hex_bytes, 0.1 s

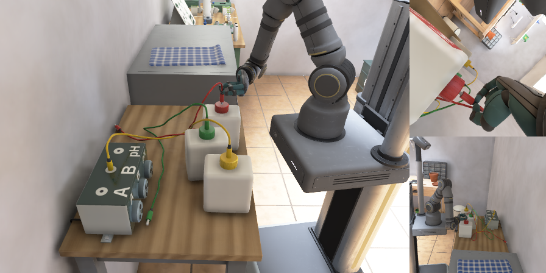R 50 400 816, -90 5 -42, 41 -17 -90, 0, tips 12 31 91, 16 44 92, 5 38 53. Base. Camera 591, 0 57 82, 100 -1 0

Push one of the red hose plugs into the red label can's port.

8057FF80081A86C790FFF80280E7FA8027F37FA800800800800800800
